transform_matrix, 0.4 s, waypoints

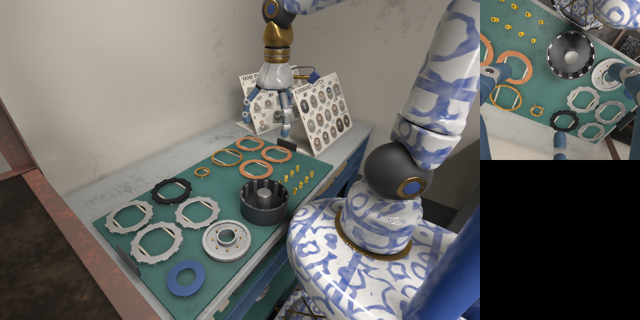R 363 -21 302, 0 0 -100, 2 100 0, 120, tips 0 -68 147, 59 34 147, -59 34 147. Base. Camera 40 482 562, 55 -63 -54, -76 -65 -1
matrix: -1.000 0.022 -0.003 0.363 0.022 1.000 -0.005 -0.021 0.003 -0.005 -1.000 0.302; gripper: 0.120; thumb: 0.000 -0.068 0.147; index: 0.059 0.034 0.147; middle: -0.059 0.034 0.147
base: 0.000 0.000 0.000

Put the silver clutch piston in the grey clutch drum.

matrix: -0.999 0.053 0.003 0.360 0.053 0.999 0.001 0.045 -0.003 0.001 -1.000 0.231; gripper: 0.092; thumb: 0.000 -0.058 0.147; index: 0.043 0.025 0.147; middle: -0.043 0.025 0.147
